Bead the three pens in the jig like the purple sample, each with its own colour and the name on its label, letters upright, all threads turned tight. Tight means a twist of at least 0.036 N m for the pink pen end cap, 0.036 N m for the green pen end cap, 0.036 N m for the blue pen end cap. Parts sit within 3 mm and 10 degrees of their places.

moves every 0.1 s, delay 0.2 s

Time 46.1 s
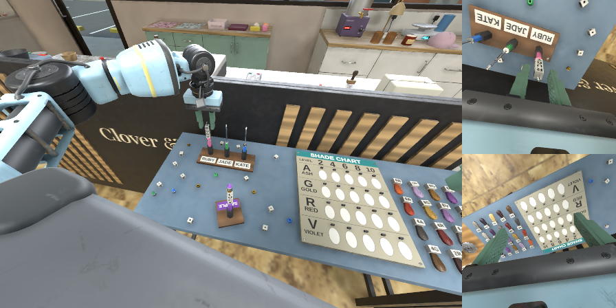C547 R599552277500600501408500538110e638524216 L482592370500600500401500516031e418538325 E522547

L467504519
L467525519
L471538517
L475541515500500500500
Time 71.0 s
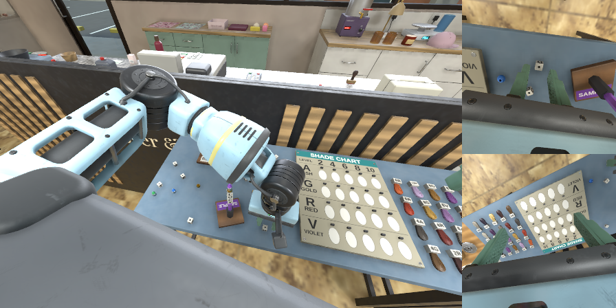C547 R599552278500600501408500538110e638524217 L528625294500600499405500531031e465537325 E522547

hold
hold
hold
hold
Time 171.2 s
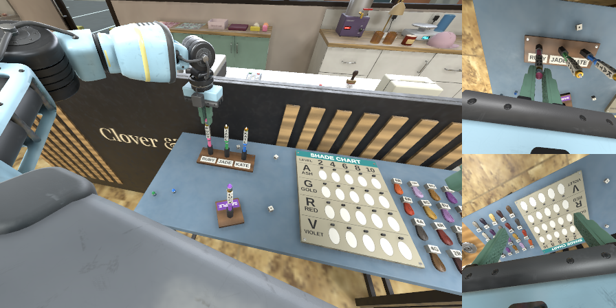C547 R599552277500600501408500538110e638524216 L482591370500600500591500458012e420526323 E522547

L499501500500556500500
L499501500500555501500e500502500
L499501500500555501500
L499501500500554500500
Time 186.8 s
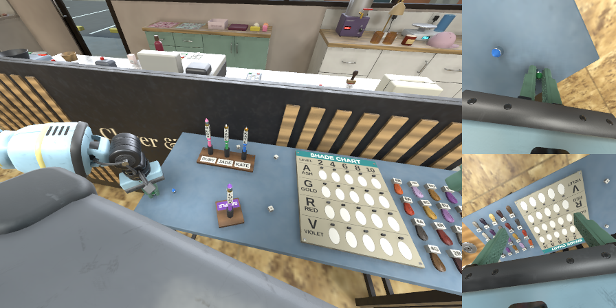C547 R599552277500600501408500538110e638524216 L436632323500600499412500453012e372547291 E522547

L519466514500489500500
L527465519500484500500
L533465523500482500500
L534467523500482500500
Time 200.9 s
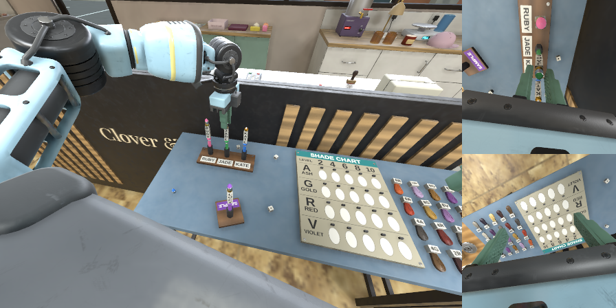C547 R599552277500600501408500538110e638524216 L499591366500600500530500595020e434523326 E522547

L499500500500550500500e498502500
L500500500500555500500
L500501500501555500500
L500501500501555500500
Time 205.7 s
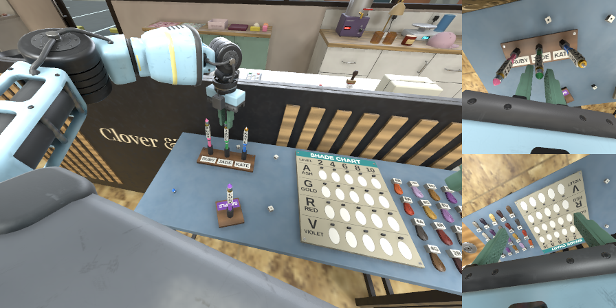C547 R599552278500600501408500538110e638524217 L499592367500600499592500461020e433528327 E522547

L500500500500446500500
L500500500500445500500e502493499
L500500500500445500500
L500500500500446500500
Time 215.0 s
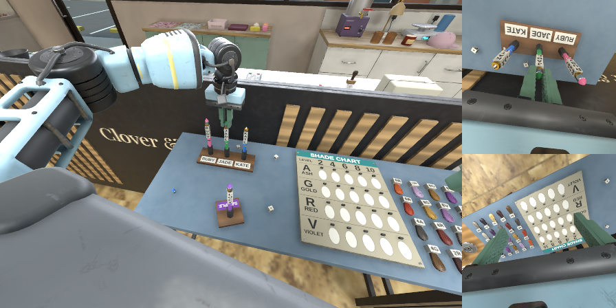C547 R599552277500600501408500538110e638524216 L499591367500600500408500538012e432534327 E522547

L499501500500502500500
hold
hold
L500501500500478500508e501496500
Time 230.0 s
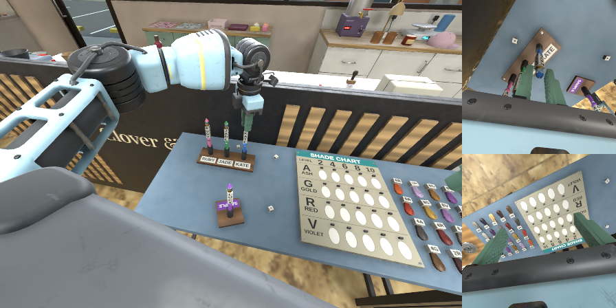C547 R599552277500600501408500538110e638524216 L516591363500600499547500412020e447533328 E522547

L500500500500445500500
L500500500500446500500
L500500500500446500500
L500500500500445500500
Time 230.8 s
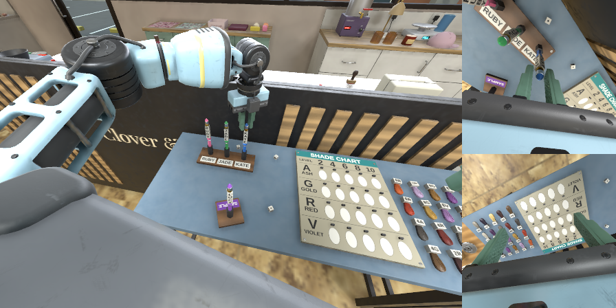C547 R599552277500600501408500538110e638524216 L516591363500600500589500546020e447531327 E522547

L500500499499446500500
L500500500500451500489
L500500500500487500500
L500500500500530500500
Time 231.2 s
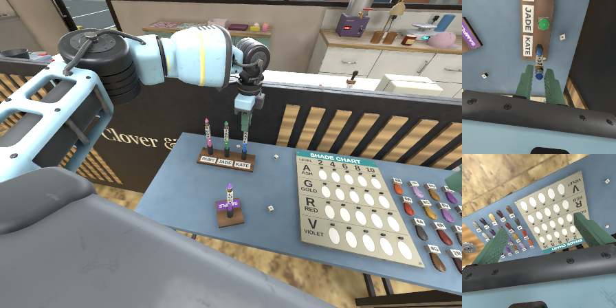C547 R599552277500600501408500538110e638524216 L516591363500600500526500597020e447529327 E522547

L500500500500550500500
L500500500500554500500
L500500499500555500500
L500500499500555500500e500501500
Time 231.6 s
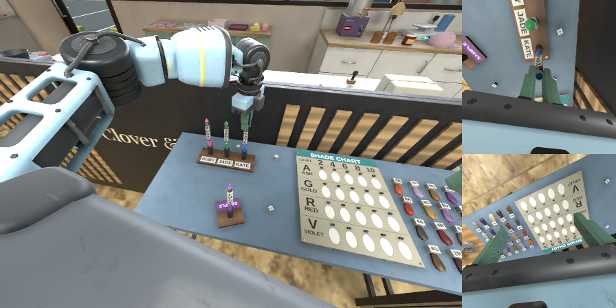C547 R599552277500600501408500538110e638524216 L516591363500600500564500577012e447530327 E522547

L500501499500555500500
L500501499500555500500
L499501499500555500500
L499501499500554500500
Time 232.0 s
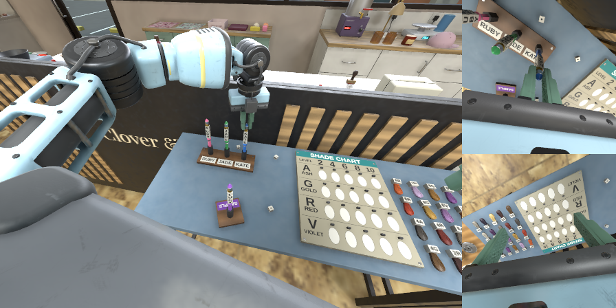C547 R599553278500600501408500538110e638524216 L516591363500600500600500505012e447531327 E522547

L499501499500554501500
L499501499500555501500
L499501499500555500500
L498501500500554500500
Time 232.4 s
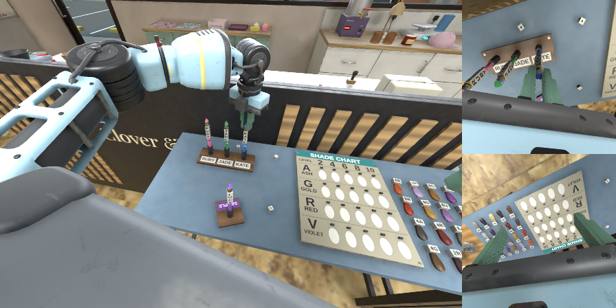C547 R599553278500600501408500538110e638524216 L516591363500600500571500429012e447533328 E522547

L498501500500555501500
L498501500500555501500e500499500
L498501500500555501500
L498501500500554501500
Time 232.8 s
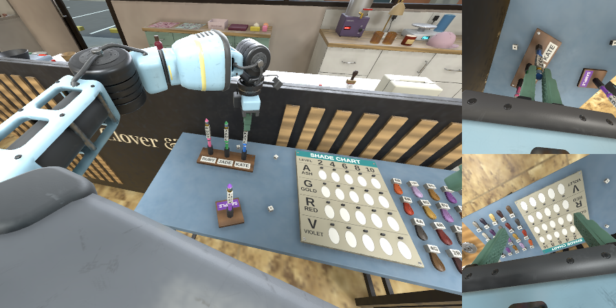C547 R599553278500600501408500538110e638524217 L516591363500600500485500401012e447534328 E522547

L498501501500554500500
L498501501500554500500
L498501501500555501500
L498501501500555501500
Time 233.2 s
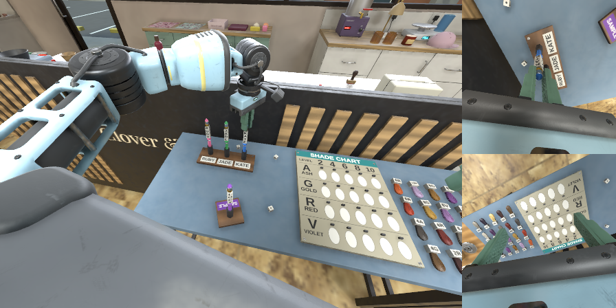C547 R599552278500600501408500538110e638524217 L516591363501600500417500444012e446535328 E522547

L499501501500555500500
L499501501500554500500
L499501501501554500500
L499501501501551500500e500498500
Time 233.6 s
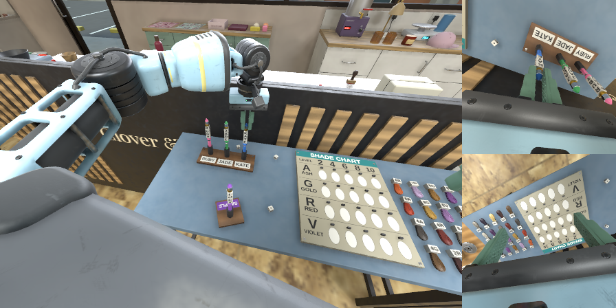C547 R599552278500600501408500538110e638524217 L516591363500600499403500524012e447537328 E522547

L499501501500533500500
L500501501500512501500
hold
hold
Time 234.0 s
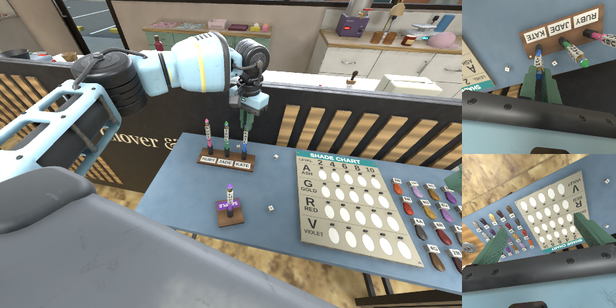C547 R599553278500600501408500538110e638524217 L516591363500600499427500568012e447537328 E522547

L499501501500477500508
L499501501500454500500
L500501501500445500500
L501500500500445500500
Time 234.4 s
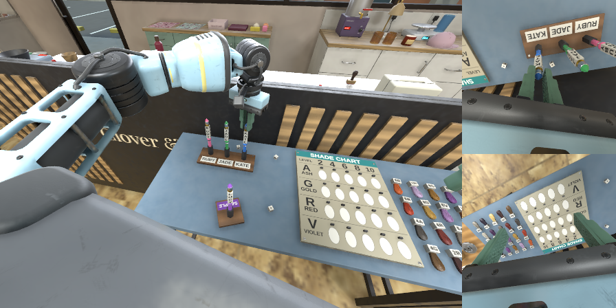C547 R599553278500600501408500538110e638524217 L516592363500600499408500540020e447537328 E522547

L501499499500445500500
L500499499500446500500
L500500500500446500500e499495500
L500500500500446500500
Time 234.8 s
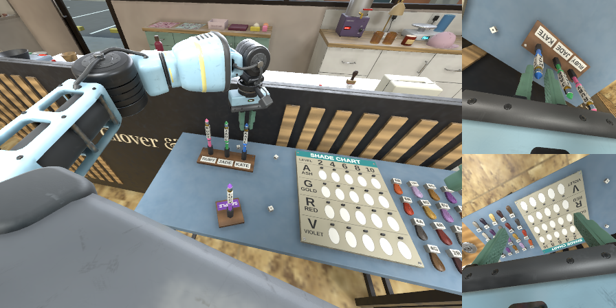C547 R599553278500600501408500538110e638524217 L516592363500600500409500459020e447536328 E522547

L500500500500445500500
L500498500500445500500
L500500500500445500500
L500500500500446500500
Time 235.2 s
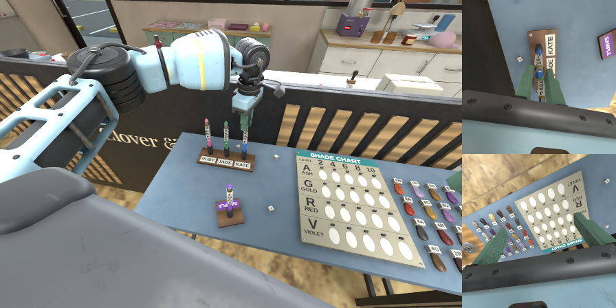C547 R599552277500600501408500538110e638524216 L516591363500600500459500409020e446534328 E522547

L500501500500446500500
L500500500500446500500e501495499
L500500500500445500500
L501499500500445500500
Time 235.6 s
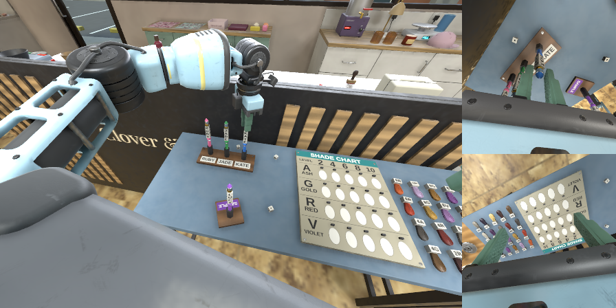C547 R599552277500600501408500538110e638524216 L516591363500600499540500408020e446534328 E522547

L500502500500445500500
L500499500500446500500
L500499500500445500500
L500500500500445500500e500494499
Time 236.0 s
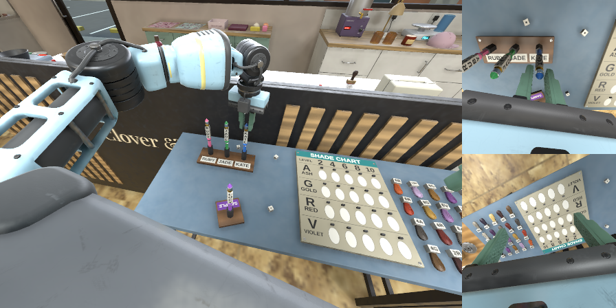C547 R599553278500600501408500538110e638524217 L516592363500600500595500468020e447533328 E522547

L500500500500446500500
L500500500500445500500
L500500500500445500500
L500500499499446500500
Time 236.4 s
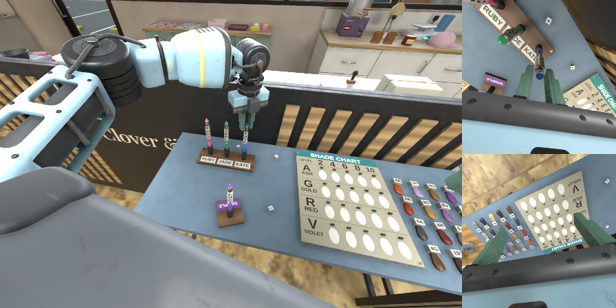C547 R599552278500600501408500538110e638524216 L516591363500600500588500548020e447531327 E522547

L500500499499446500500
L500500500500452500490
L500500501500491500500
L500500500500533500500e501499500
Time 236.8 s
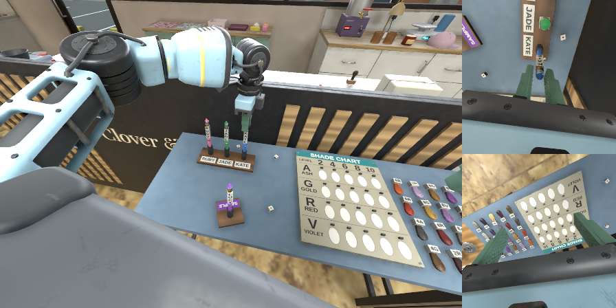C547 R599552278500600501408500538110e638524216 L516591363500600500517500599013e447529327 E522547

L500500500500552500500
L500500500500555500497
L500500500500554500497
L500500500500554500497
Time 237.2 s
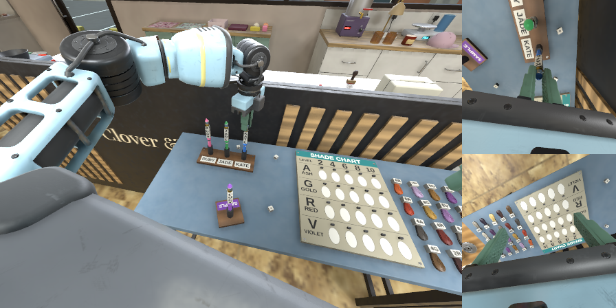C547 R599552278500600501408500538110e638524216 L516591363500600500565500576012e447529327 E522547

L500500499500555500500
L499501499500555500500
L499501499500555500500
L499501499500555500500
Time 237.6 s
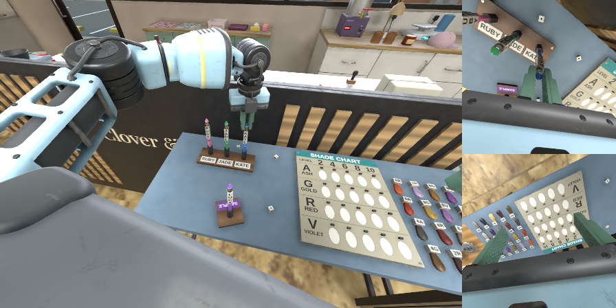C547 R599553278500600501408500538110e638524216 L516591363500600500600500492012e447532327 E522547

L499501500500554500500
L499501500500555500500e500500500
L499501500500554500500
L499501500500555501500
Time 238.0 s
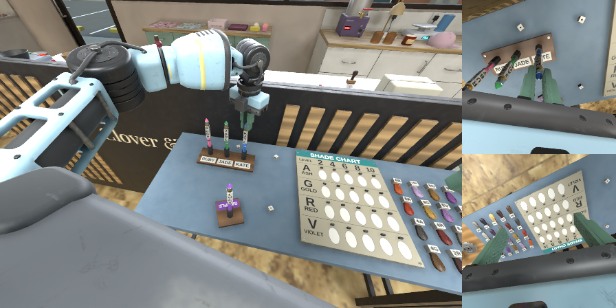C547 R599553278500600501408500538110e638524217 L516591363500600500562500421012e447533328 E522547

L499501500500555501500
L499501500500555500500
L498501500500554500500
L498501500500554500500
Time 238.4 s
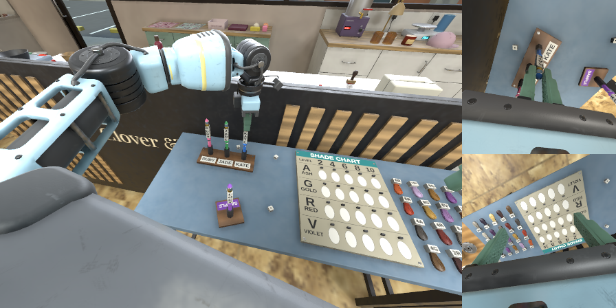C547 R599553278500600501408500538110e638524217 L516591363500600500493500400012e447534328 E522547

L499501500500555500500
L499501501500555501500
L499501501500555501500
L499501500500554500500
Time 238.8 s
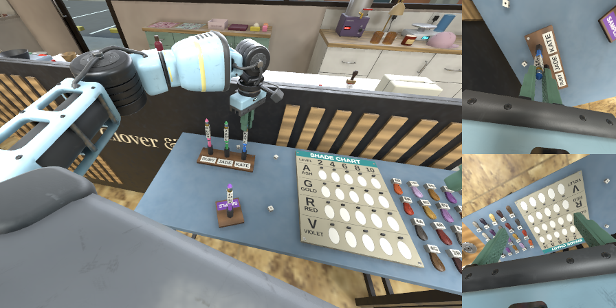C547 R599553278500600501408500538110e638524217 L516592363500600500422500438012e446536328 E522547

L499501501500554500500e499499500
L499501501500554500500
L499501500500555500500
L499501501500551500500
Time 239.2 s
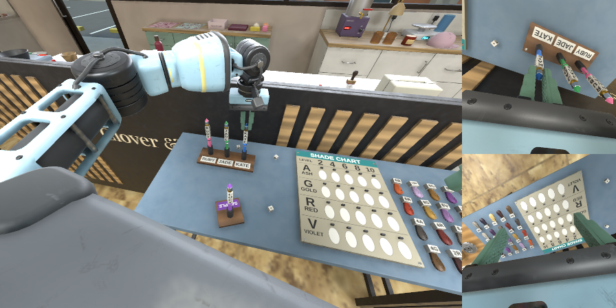C547 R599553278500600501408500538110e638524217 L516591363500600500401500516012e447536328 E522547

L499501501500531500500
L500501500500511500500
hold
hold
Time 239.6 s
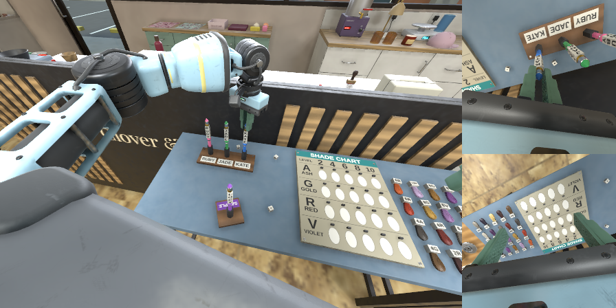C547 R599552278500600501408500538110e638524217 L516591363500600499427501568012e446537328 E522547

L500501501500477501508
L500500501500454501500
L500500500500445500500
L499500501501445500500e499495500
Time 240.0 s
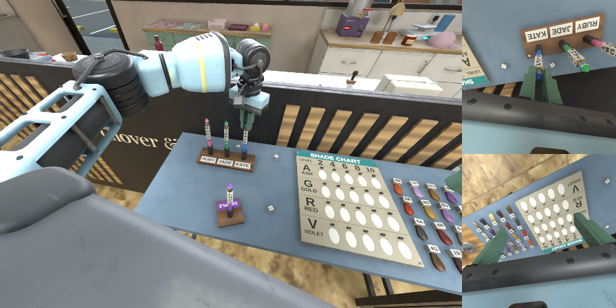C547 R599552278500600501408500538110e638524217 L516591363500600499413500550012e447537328 E522547

L499500501500446500500
L500500500500445500500
L500500500500446500500
L500500500500445500500
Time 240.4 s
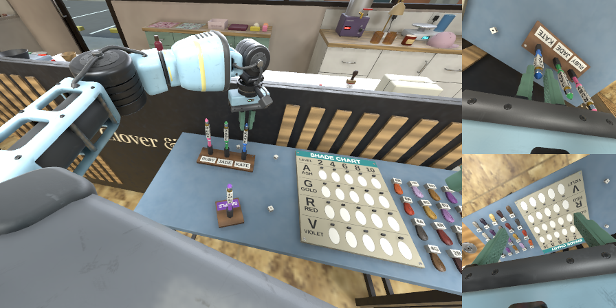C547 R599552277500600501408500538110e638524217 L516591363500600499405500469020e446536328 E522547

L500500500500445500500
L501500500500446500500
L501500500500446500500e501494499
L500500500500446500500
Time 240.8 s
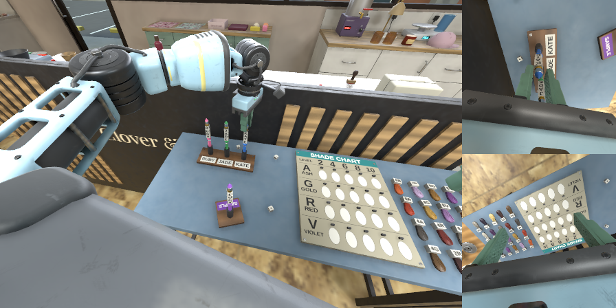C547 R599552277500600501408500538110e638524216 L516591363500600500459499409020e446535328 E522547

L500499500500445500500
L500500500500445500500
L500500500500446500500
L500500500500446500500
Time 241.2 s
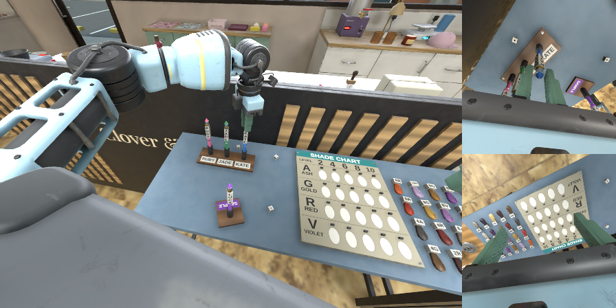C547 R599552278500600501408500538110e638524216 L516591363500600500549500413020e447533328 E522547

L500500500500445500500
L500500500500445500500
L500500499500446500500e500494499
L501500499500446500500
